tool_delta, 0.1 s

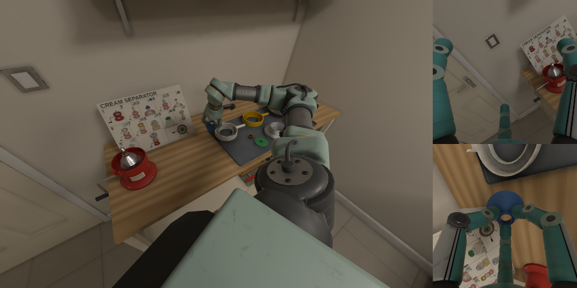R -22 458 615, -11 91 40, -27 36 -89, 21, tips 0 -17 146, 17 10 146, -16 10 146. L -442 100 29, -26 9 96, 96 -3 27, 142, tips 0 82 147, 71 -41 147, -71 -41 147. Base. Head -52 45. Camera 618, 0 71 70, 100 0 0

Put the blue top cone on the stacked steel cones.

R431530485506488486485t500509496i489494495m511493495 L500500500500500500500 B500500500 E500500
